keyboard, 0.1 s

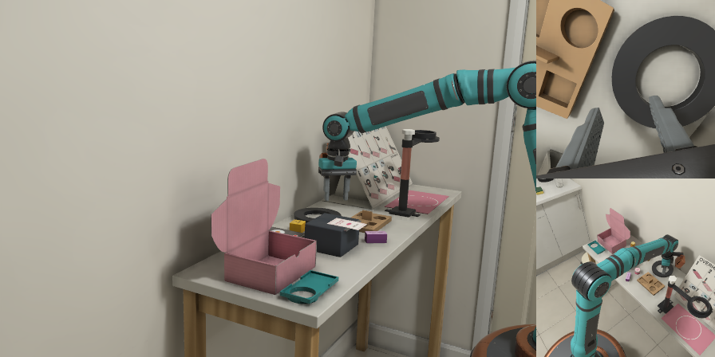R 223 486 1768, 0 100 0, -99 0 -15, 50. Camera 558, 0 24 97, 100 -2 0

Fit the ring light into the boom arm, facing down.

> f1
